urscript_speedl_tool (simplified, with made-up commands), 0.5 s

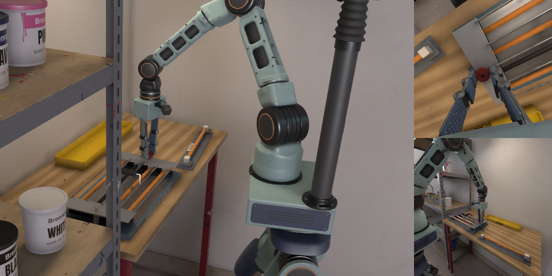R -137 729 1564, 0 100 0, -51 0 -86, 30. Base. Camera 795, 3 39 92, 100 -7 0

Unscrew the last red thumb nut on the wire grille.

speedl(in_tool([0.001, 0.001, 0.002, 0.00, -0.01, 1.58]), a=5)
rq_move(185)
set_base([0.000, 0.000, 0.000])
